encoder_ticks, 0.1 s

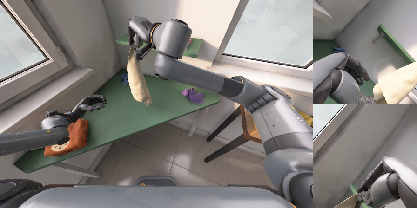R joints 66 43 -50 121 19 -57 62, 576 93 1232, 56 41 -72, 59 41 70, 0, tips 16 38 124, 24 48 124, 6 49 126, -13 47 121. L joints 31 101 -81 117 61 47 96, 490 292 968, 18 -98 -9, -98 -18 0, 34, tips 17 -21 124, 26 -71 125, 6 -72 125, -15 -72 121. Torso joints 646. Base. Head 0 50. Camera 127 0 1396, 64 0 -77, 0 -100 0
2796,2536,1477,3429,2265,1401,2756,0,16,38,124,24,48,124,6,49,126,-13,47,121,2400,3194,1124,3383,2743,2583,3136,34,17,-21,124,26,-71,125,6,-72,125,-15,-72,121,646,0,0,2048,2049,2622

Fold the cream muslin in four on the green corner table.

2792,2556,1487,3421,2322,1473,2713,0,20,68,110,23,32,117,6,38,120,-13,48,121,2398,3196,1125,3392,2756,2579,3123,34,17,-21,123,26,-71,125,6,-72,125,-15,-73,121,646,0,0,2048,2049,2622
